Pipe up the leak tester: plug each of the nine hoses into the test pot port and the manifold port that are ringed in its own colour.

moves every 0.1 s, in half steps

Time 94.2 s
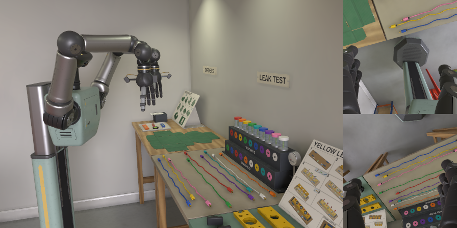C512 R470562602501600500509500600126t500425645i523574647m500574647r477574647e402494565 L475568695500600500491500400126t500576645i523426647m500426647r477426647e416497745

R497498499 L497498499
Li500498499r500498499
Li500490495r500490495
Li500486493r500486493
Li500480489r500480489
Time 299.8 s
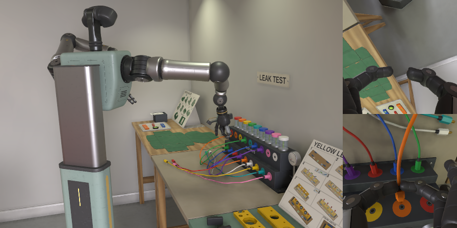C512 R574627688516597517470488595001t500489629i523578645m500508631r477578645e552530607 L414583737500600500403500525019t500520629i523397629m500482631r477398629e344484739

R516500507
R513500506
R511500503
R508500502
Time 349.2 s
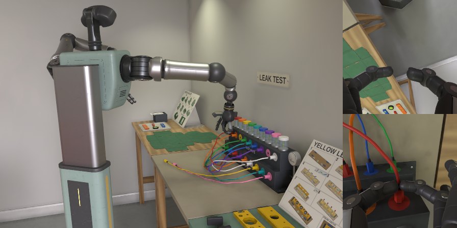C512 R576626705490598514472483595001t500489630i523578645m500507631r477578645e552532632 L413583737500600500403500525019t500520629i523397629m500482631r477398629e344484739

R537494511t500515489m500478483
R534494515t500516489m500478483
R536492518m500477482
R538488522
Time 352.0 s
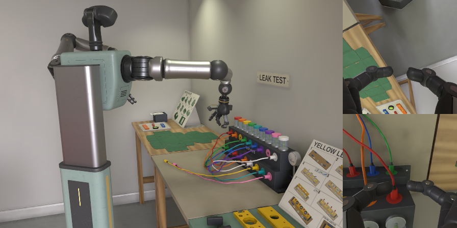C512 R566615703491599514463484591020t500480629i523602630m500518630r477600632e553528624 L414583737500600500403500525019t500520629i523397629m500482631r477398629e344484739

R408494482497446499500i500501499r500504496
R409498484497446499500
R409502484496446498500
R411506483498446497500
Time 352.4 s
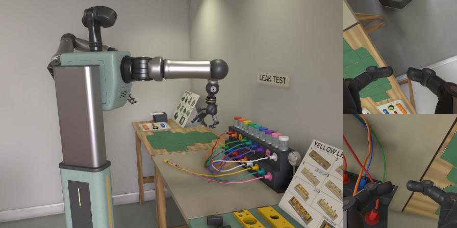C512 R547615699489599507429487569019t500480629i523603629m500517630r477600632e553528623 L414583737500600500403500525019t500520629i523397629m500482631r477398629e344484739

R411514483499444498500
R413520482499444498500
R414526481499446498500
R418530483501446497500e498506532
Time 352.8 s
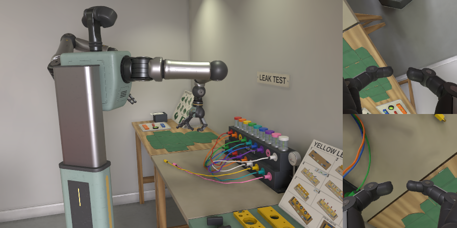C512 R528620695489599502406489533019t500480629i523603629m500517630r477600632e553530626 L414583737500600500403500525019t500520629i523397629m500482631r477398629e344484739

R418536483501446497500
R421540484501446497500
R423544483501446497500
R423546483501446497500
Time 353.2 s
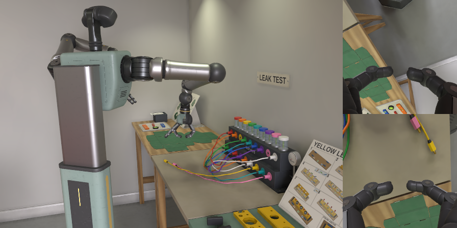C512 R511629692492600498401492492019t500480629i523603629m500517630r477600632e552533634 L414583737500600500403500525019t500520629i523397629m500482631r477398629e344484739

R425546484503448498500
R428546484503450498500
R428546484502458499500
R432544487502470499500
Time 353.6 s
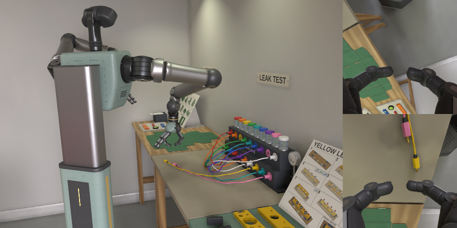C512 R495640689495600497410494456019t500480629i523603629m500517630r477600632e548541645 L414583737500600500403500525019t500520629i523397629m500482631r477398629e344484739

R446534488502484499500
R464522491
R481510495
R494502497500500500500
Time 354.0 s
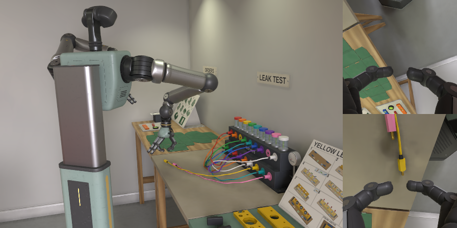C512 R487646687496600497414495450019t500480629i523603629m500517630r477600632e545546650 L413583737500600500403500525019t500520629i523397629m500482631r477398629e344484739

hold
hold
R501508495
R502520487500498500500
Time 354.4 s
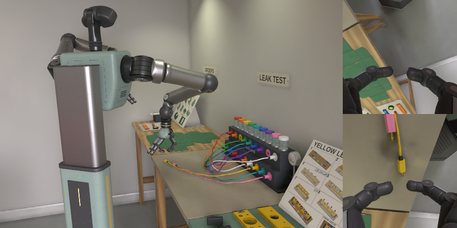C512 R487647686496600497414495449019t500480629i523603629m500517630r477600632e545546650 L414583737500600500403500525019t500520629i523397629m500482631r477398629e344484739

R504532479
R504540475500498500500e502512487
R504544472502496499500
R504542475
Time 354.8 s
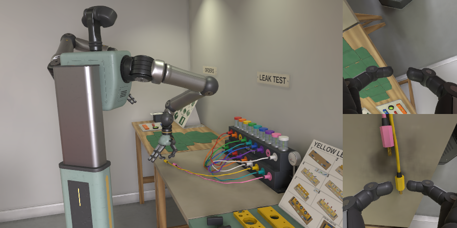C512 R488657681496600497415495447019t500480629i523603629m500517630r477600632e545549647 L414583737500600500403500525019t500520629i523397629m500482631r477398629e344484739

R503532485
R501522495t500502500m500499500r500503497
R497512499t500505500m500495500
R497506499
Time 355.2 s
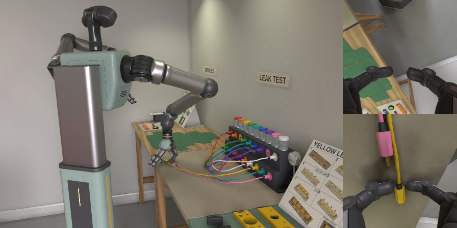C512 R488661680496600497415495447015t500483629i523603629m500515630r477599632e545552646 L414583737500600500403500525019t500520629i523397629m500482631r477398629e344484739

R497504499t500504500m500495500r500503497
Rt500503500m500495500
R498504497t500500499m500497498
Rt500505497i500495504m500489493r500501499
R498504497t500509494i500494505m500482488r500498502
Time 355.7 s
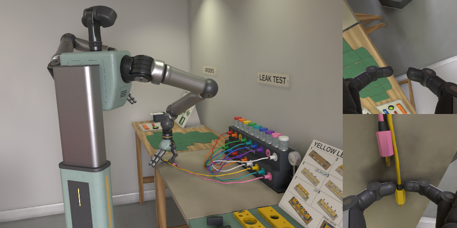C512 R488662680496600498415496447008t500485627i523602630m500511629r477598633e544552646 L414583737500600500403500525019t500520629i523397629m500482631r477398629e344484739

Rt500510494i500494505m500482488r500495504
R499492498t500511495i500494505m500484491r500494504
R499482498i500494505r500494504
R497470499t500511495i500493505m500484491r500495504
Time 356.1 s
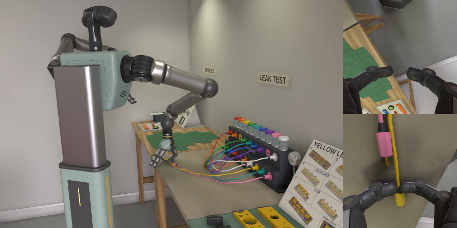C512 R488660680496600498415495447001t500488626i523595636m500507628r477592638e545552646 L414583737500600500403500525019t500520629i523397629m500482631r477398629e344484739

R497460499t500512494i500493504m500483489r500493504
R497454499i500493504m500482489
R500452500i500493504r500496502
R499458498t500512493i500493504r500495502
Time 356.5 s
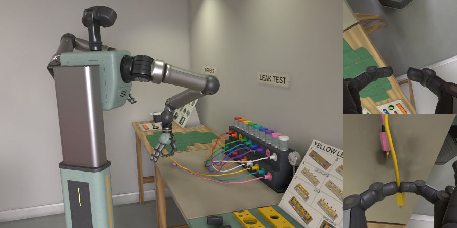C512 R488651680496600498415495447001t500488627i523586641m500507629r477585642e546547645 L414583737500600500403500525019t500520629i523397629m500482631r477398629e344484739

R497466499t500513493i500493504m500481488r500495502
R498480501
Ri500496502m500481487r500496502
hold
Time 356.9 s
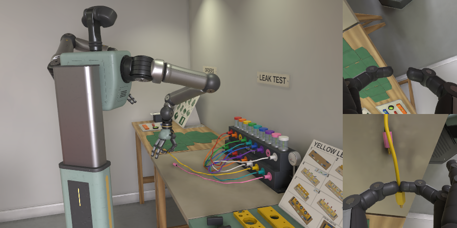C512 R488646680496600498415495447000t500489628i523579645m500507630r477579644e547545645 L414583737500600500403500525019t500520629i523397629m500482631r477398629e344484739

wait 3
R498500497
hold
hold
R497498499
hold
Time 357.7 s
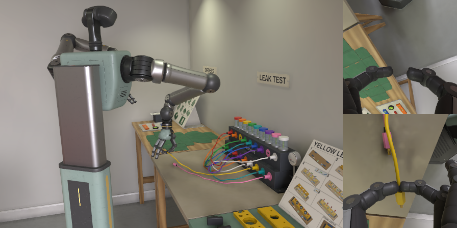C512 R488647680496600497415495447000t500489628i523578645m500507630r477578645e547546645 L414583737500600500403500525019t500520629i523397629m500482631r477398629e344484739

R499496498
R502482496500502500500
R507466496499508503500
R515450494499522503500e514466476
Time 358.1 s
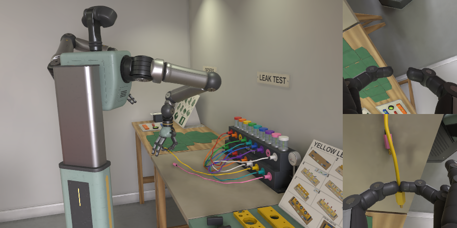C512 R490642679495600497413494452000t500489628i523578645m500507630r477578645e548543643 L414583737500600500403500525019t500520629i523397629m500482631r477398629e344484739

R524436493498534501500e517458467
R536430490498544501500e520456447
R548430490499550503500
R562434491499554503500
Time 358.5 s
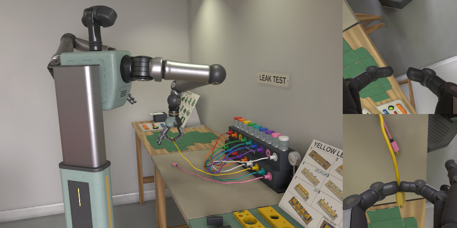C512 R499627678492600499402492484000t500489628i523578645m500507630r477578645e552534631 L414583737500600500403500525019t500520629i523397629m500482631r477398629e344484739

R572442492499554503500
R579454493499554503500
R580466494499554503500
R586474496499554503500
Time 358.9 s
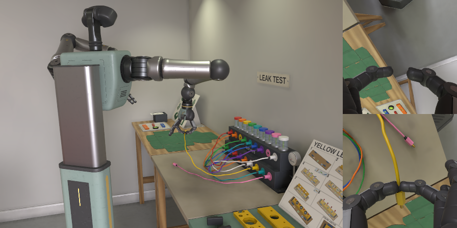C512 R517617677490599503404489526000t500489628i523578645m500507630r477578645e552528612 L414583737500600500403500525019t500520629i523397629m500482631r477398629e344484739

R588480495501554502500
R590482495501556502500
R591486493501556502500
R589490494503554501500
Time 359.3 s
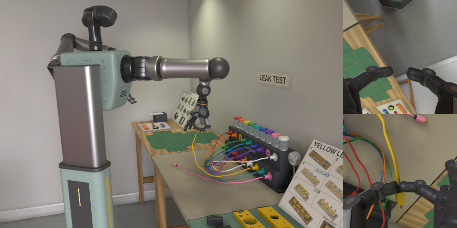C512 R538614676489599508424486563000t500489628i523578645m500507630r477578645e550525600 L414583737500600500403500525019t500520629i523397629m500482631r477398629e344484739

R589492494503554501500
R588496492503554501500
R590500491503552501500
R594510491504550500500
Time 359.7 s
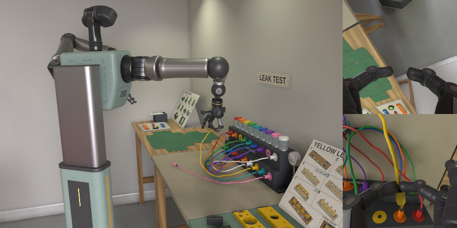C512 R558614674492599515455484588000t500489628i523578645m500507630r477578645e549524595 L414583737500600500403500525019t500520629i523397629m500482631r477398629e344484739

R594522491503546498500
R579540495502528499500
R558552500
R534548503
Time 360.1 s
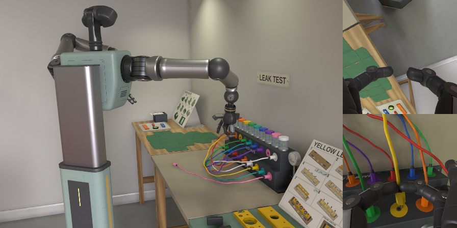C512 R575624674495598517471482594000t500489628i523578645m500507630r477578645e550526598 L414583737500600500403500525019t500520629i523397629m500482631r477398629e344484739

R515536503499500498500
R503518501
hold
hold
